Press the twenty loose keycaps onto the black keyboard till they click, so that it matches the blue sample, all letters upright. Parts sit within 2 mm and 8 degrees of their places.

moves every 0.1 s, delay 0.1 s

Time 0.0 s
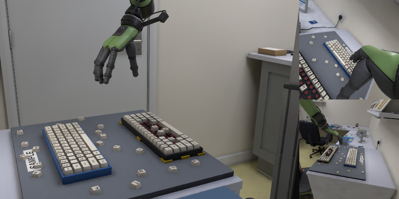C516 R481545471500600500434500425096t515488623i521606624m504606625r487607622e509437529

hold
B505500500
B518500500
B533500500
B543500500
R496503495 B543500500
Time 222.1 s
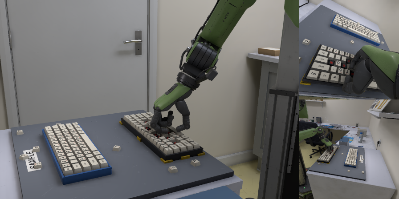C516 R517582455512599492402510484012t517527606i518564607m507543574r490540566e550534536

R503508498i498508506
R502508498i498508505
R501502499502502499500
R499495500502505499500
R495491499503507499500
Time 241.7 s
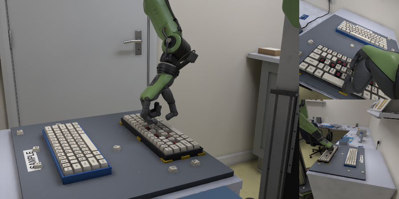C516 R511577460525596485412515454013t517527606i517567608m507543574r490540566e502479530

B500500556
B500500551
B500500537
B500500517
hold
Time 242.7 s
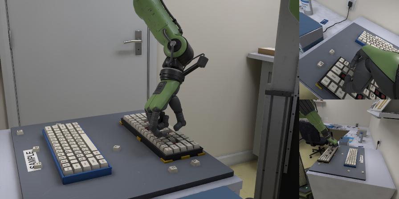C516 R515577442527596489421515440013t517527606i517567608m507543574r490540566e495479511

R477501489497501501500
R465501484495501501500
R457500481494502501500
R452498482494503500500
R449496485494503500500
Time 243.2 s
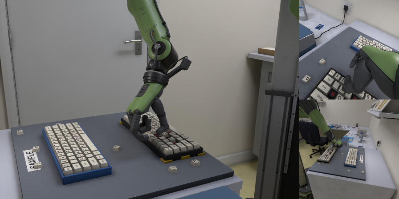C516 R499577434526595481420510441013t517527606i517567608m507543574r490540566e493476507

R447496490494503499500
R446496497495503498500
R446497506495503498500
R448497514496504497500
R451498522497505496500
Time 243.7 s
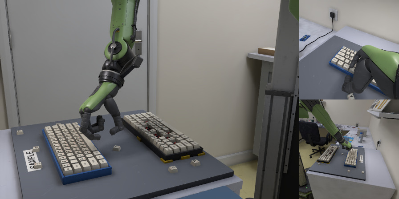C516 R467575433529591470417508445013t517527606i517567608m507543574r490540566e492475505

R454498528499506496500
R459500535500507497500
R463501540500507497500
R468503544501508497500
R472504546502509498500
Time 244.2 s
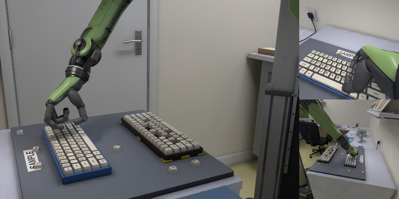C516 R447575450531589466412513455013t517527606i517567608m507543574r490540566e494477508

R476505548502510499500
R480506550502510499500
R485507550503510499500
R489508548503510499500
R492507540503509500500
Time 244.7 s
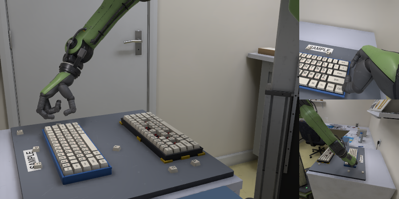C516 R435578478527589464405518474013t517527606i517567608m507543574r490540566e497482515

R495505530502507500500
R497502516
R500501505501501500500
R500500500
hold
